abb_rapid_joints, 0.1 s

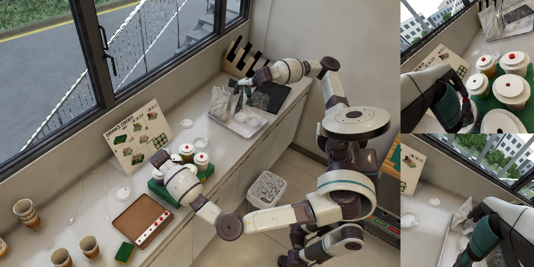R joints 148 82 -115 125 -116 92 -101, 583 -470 339, 0 -1 -100, 77 -64 0, 116, tips 21 -10 153, 30 126 155, 6 126 155. L joints 88 23 -52 65 83 -74 -38, 891 51 191, 1 -6 -100, -36 93 -6, 4, tips 24 -40 133, 27 -72 135, 9 -56 79. Torso joints 502. Base. Camera 431 1090 1579, 18 -68 -71, -96 -27 1
T_ROB_R: MoveAbsJ [148.0,82.3,-115.1,125.3,-115.5,91.6,-101.0], vmax, fine, tool0;
T_ROB_R: g_MoveTo 116.1;
T_ROB_R: Set_thumb [21.2,-10.5,152.9];
T_ROB_R: Set_index [30.2,125.9,154.7];
T_ROB_R: Set_middle [5.9,126.3,154.5];
T_ROB_L: MoveAbsJ [88.4,22.8,-51.9,64.5,83.5,-73.7,-38.1], vmax, fine, tool0;
T_ROB_L: g_MoveTo 3.8;
T_ROB_L: Set_thumb [24.2,-39.6,132.5];
T_ROB_L: Set_index [27.2,-71.9,135.4];
T_ROB_L: Set_middle [8.8,-55.7,78.8];
Set_torso [501.8];
Set_base [0.0,0.0,0.0];

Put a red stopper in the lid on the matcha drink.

T_ROB_R: Set_thumb [20.9,-10.2,152.8];
T_ROB_R: Set_index [30.1,125.7,154.7];
T_ROB_R: Set_middle [5.4,126.6,154.4];
T_ROB_L: MoveAbsJ [89.2,19.0,-53.1,63.7,81.4,-72.2,-35.2], vmax, fine, tool0;
T_ROB_L: g_MoveTo 0.0;
T_ROB_L: Set_thumb [24.9,-45.5,130.5];
T_ROB_L: Set_index [28.4,-64.9,132.0];
T_ROB_L: Set_middle [8.8,-55.4,79.1];
Set_base [-0.1,-0.1,0.0];
